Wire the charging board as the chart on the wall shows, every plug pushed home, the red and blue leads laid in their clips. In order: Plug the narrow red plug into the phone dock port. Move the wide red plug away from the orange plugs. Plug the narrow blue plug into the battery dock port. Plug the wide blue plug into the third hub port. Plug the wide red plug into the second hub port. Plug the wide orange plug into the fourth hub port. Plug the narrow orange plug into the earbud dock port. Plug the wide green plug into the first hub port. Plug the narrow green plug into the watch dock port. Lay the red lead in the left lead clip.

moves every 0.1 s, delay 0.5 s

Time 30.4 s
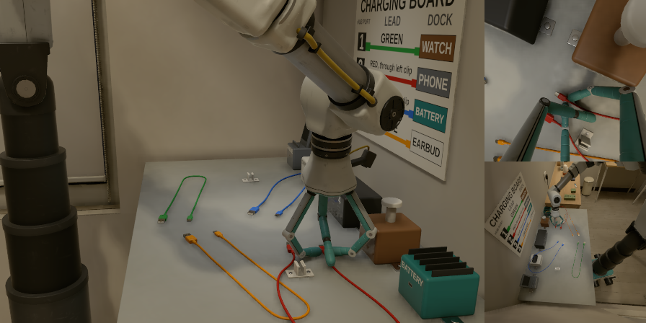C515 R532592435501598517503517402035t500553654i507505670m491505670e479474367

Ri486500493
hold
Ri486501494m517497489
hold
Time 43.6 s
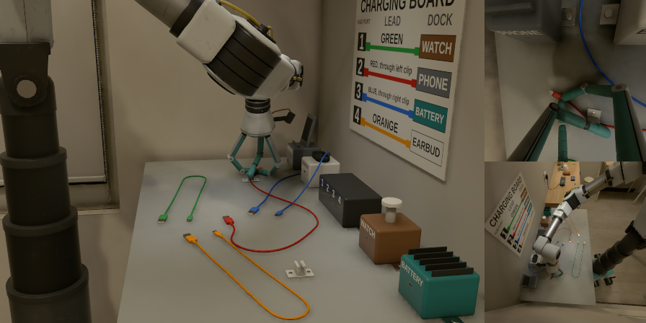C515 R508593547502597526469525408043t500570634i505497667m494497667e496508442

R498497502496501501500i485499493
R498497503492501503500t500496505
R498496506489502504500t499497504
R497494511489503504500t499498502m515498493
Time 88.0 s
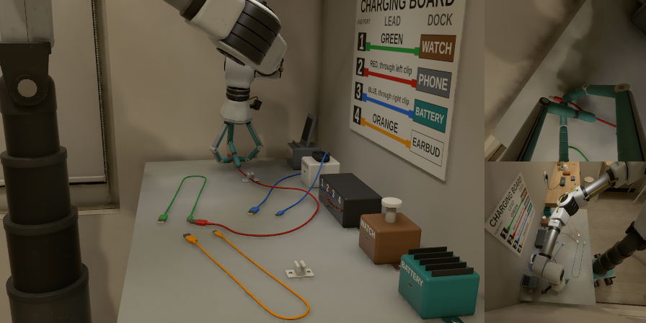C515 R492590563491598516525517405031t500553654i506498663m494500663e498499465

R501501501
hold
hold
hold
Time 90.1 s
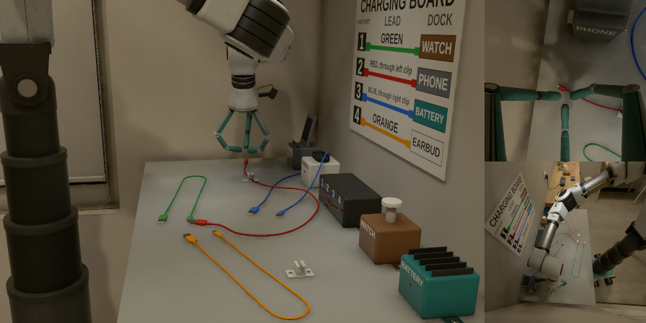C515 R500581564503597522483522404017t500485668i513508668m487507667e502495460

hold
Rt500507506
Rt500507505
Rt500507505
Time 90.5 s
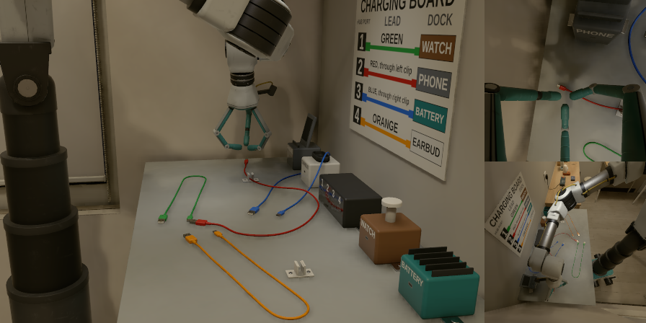C515 R500580564504597522483523404017t500485668i513508668m487507667e502495460

Rt500507505
Rt500510502
Rt500512499
Rt500514496
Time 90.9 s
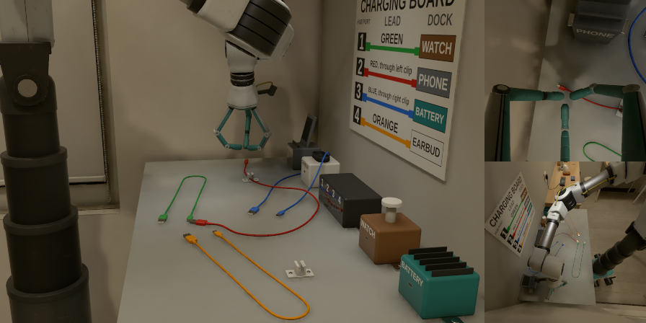C515 R500580564504597522483523404013t500492674i513508668m487507667e502495460

Rt500515495
Rt500515494
Rt500514493
Rt500514492
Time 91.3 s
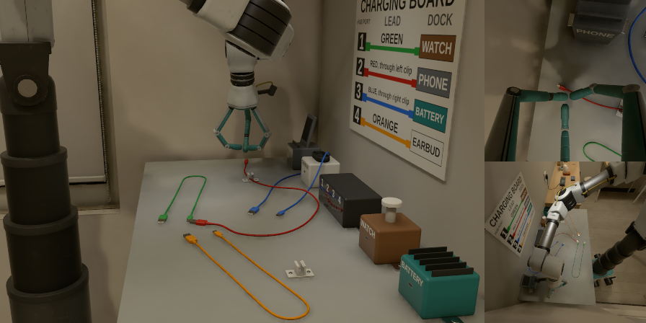C515 R500580564504597522483523404009t500501680i513508668m487507667e502495460

Rt500514492
R499501501500501500500t500513493
R500504502499502500500t500513492
R500509504498504500500t500513491
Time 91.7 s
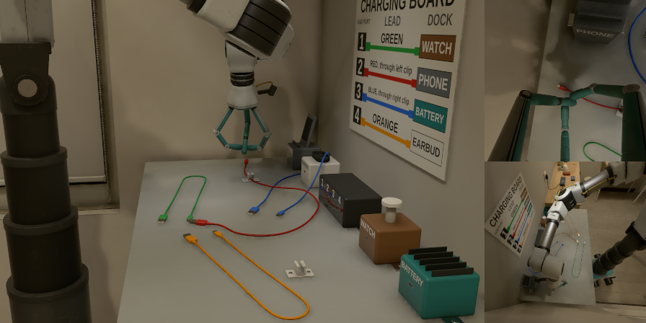C515 R500580564504597522483523404021t500521674i513508668m487507667e502495460

R501514505498505500500t500510492
R501517506498506500500
R502519505498505500500t500502498
R500519503
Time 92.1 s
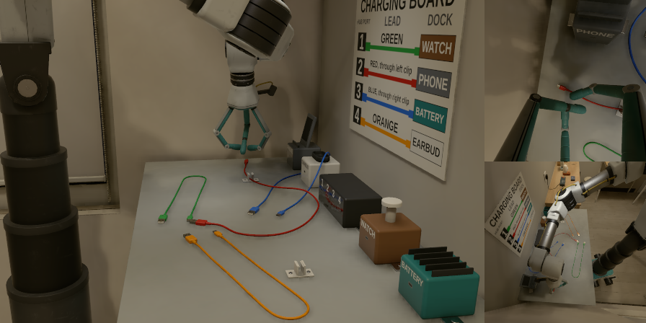C515 R500580564504597522483523404034t500539664i513508668m487507667e502495460

R499518501
R499514500500501500500
R499509501
R499504501
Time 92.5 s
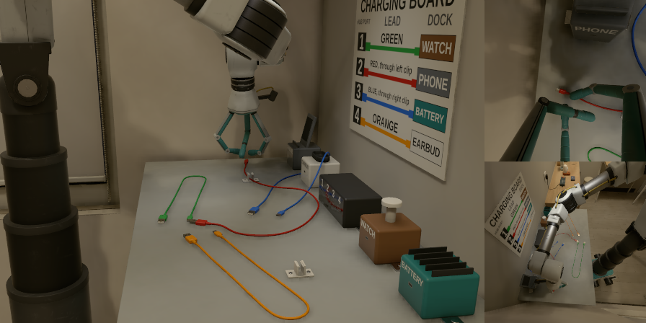C515 R501585565505598520478521405043t500553655i513508668m487507667e500496463

hold
hold
hold
Ri491495505m509495505
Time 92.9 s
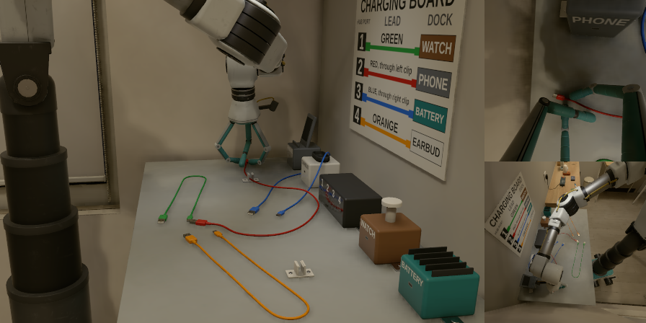C515 R501591566505598519475519405043t500553654i513508668m487507667e498499466

Ri485491492m515492492
Ri484491489m516491489
Ri484491488m516492488
Ri483495487m518496487
Ri481498487m520499487
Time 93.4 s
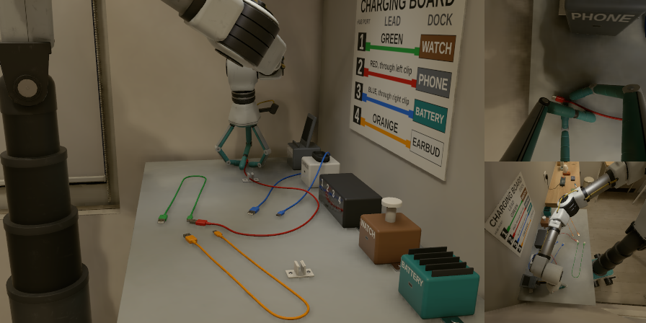C515 R501592566505598519475519405043t500553654i513508668m487507667e497499466

Ri481500487m519501487
Rm519501489
Ri481499489
hold
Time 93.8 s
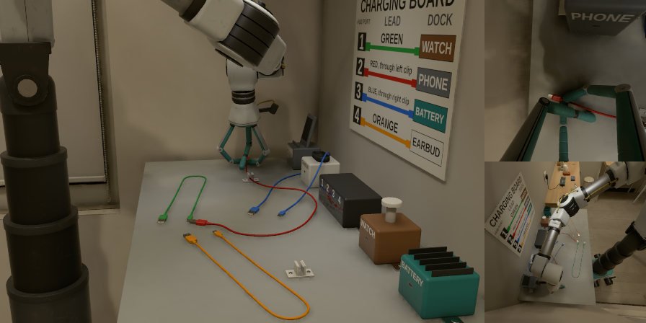C515 R501592566505598519475519405031t500553654i506499664m494499664e498499466

hold
R499497500
R499494500500501500500
R501491498499508500500
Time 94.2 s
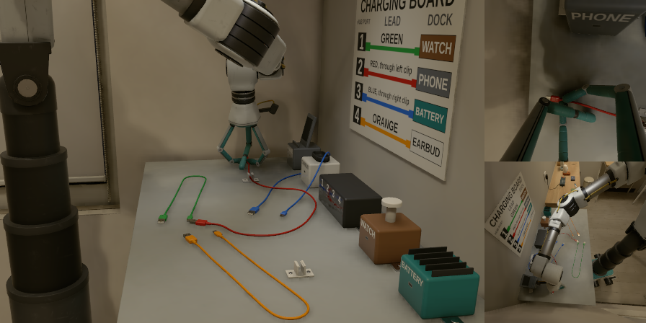C515 R501592566505598519475519405030t500553654i505499663m495498662e498499466

R503490497498518501500
R505492495497527501500
R506495494496534502500
R507497493496537503500
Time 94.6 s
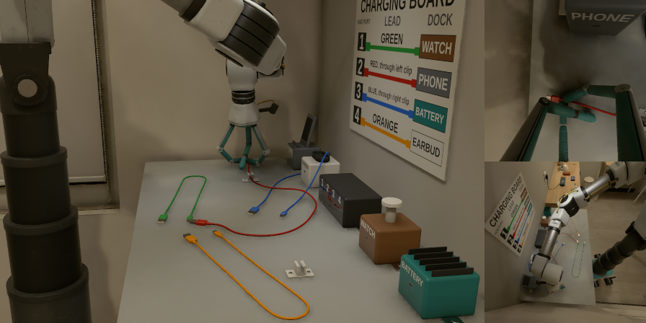C515 R501592566505598519475519405030t500553654i506499663m495498662e498499466

R508498493497538503500
R511498493498538504500
R512497495499538504500
R513496496500538505500
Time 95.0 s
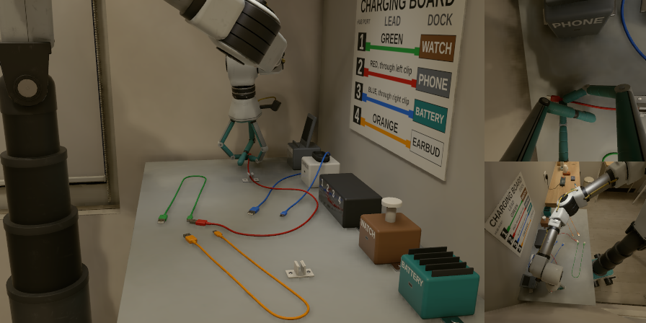C515 R503589564508599515455517412030t500553654i505499663m495498662e498498466

R513495496501538504500
R513495496502538504500
R513495496502536503500
R510496497502528503500e497506497
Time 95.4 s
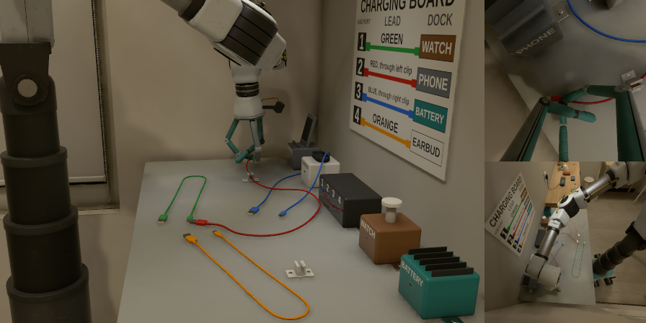C515 R507589562509599508420512441030t500553654i506499663m495499662e497499468

R507497499502520502500
R503498499501511501500
R501499500
hold
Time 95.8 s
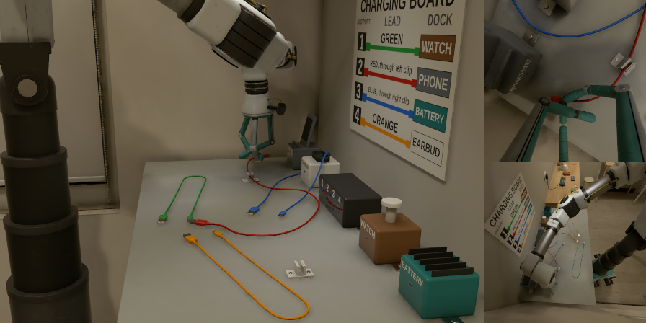C515 R511588560506600506402507482030t500553654i506499663m495499662e496500468

hold
hold
R501499501500502501500
R504499502499505503500
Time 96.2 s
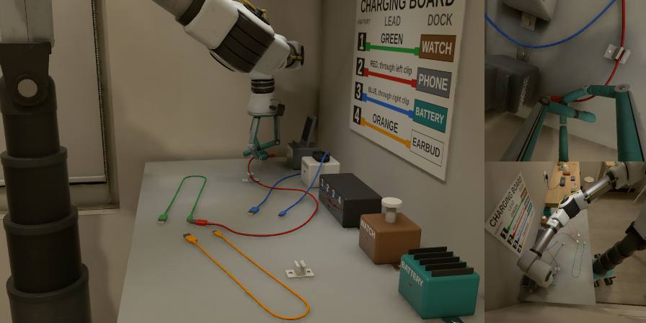C515 R514587559505600507400505505030t500553654i506499663m495499662e496501467

R508499503499509505500
R511499504498511507500
R513499504498511507500
R512499503499509505500
R509499503
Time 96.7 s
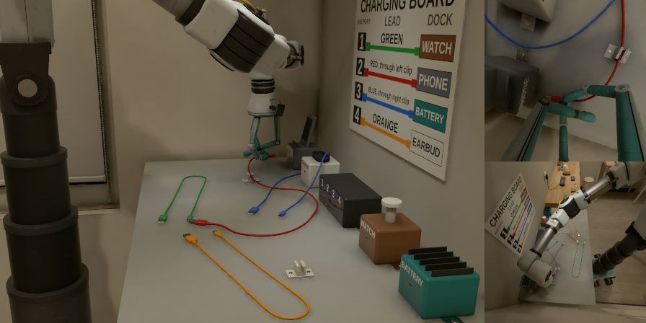C515 R514587559505600507400505506030t500553654i506499663m495499662e496501467

R506499502
R503499501
R501499501500500500500
hold
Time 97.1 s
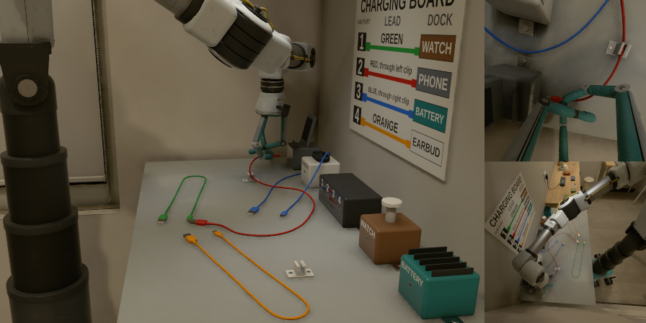C515 R517587560499600504401498517030t500553654i506499663m495499662e495500472

hold
hold
R500499500498502501500
R500499501497503502500
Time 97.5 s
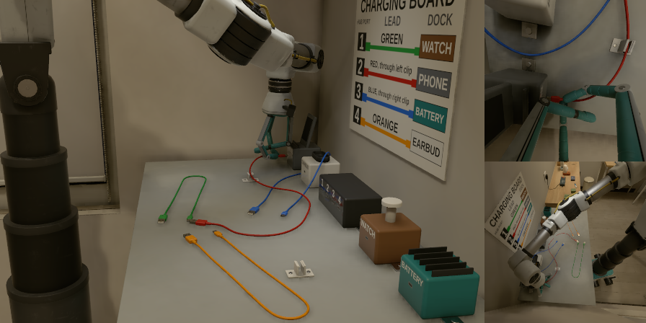C515 R520587561497600504402496522030t500553654i506499663m495499662e494499474

R501499502
R502499502
R503499501
R505498500
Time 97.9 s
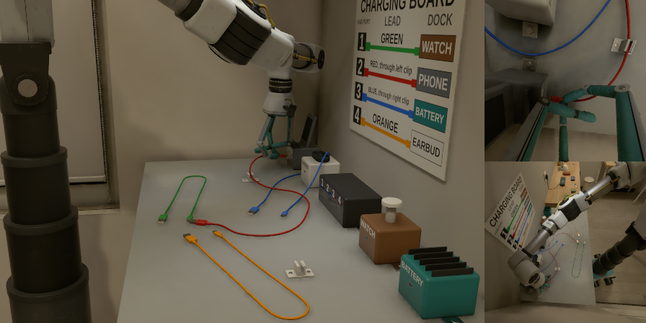C515 R520587561496600504402495522030t500553654i506499663m495499662e494499474

R504499500
hold
hold
hold
